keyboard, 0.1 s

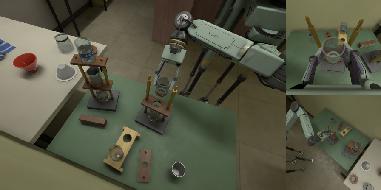R 100 450 349, -30 61 -73, -92 0 38, 52. Base. Camera 1476, 3 84 54, 100 -4 0

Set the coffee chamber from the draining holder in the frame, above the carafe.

> a4 f2 s10 x9
